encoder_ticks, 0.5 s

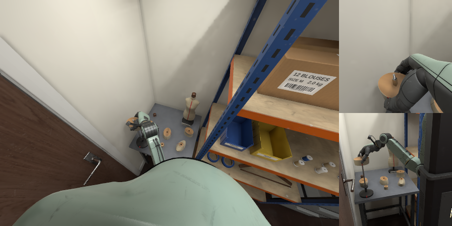R joints -42 -2 127 9 -73 46, 406 404 315, -14 64 -76, 98 21 0, 76, tips 19 9 149, 27 104 150, 5 104 150, -16 100 145. Torso joints 722. Base. Head 21 52. Camera 100 27 975, 57 22 -79, 36 -93 0
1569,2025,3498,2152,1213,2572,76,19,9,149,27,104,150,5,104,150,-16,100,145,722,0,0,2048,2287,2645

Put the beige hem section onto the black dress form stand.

1571,1962,3328,2173,1443,2526,61,20,39,145,27,86,149,5,93,149,-16,97,145,723,0,0,2048,2287,2645
